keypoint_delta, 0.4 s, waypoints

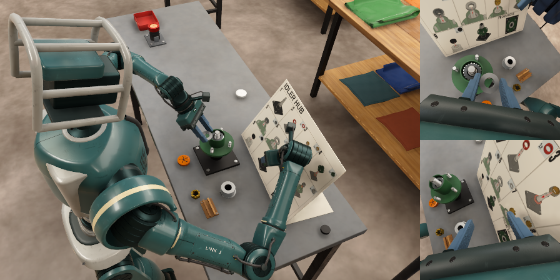R 227 922 696, -8 83 55, 99 0 15, 72. L 1 933 809, 54 82 -21, -35 -1 -94, 41. Base. Camera 1108, 1 77 64, 100 -1 0

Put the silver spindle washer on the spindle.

R500500500 L498505538511501521496500505 B500500500
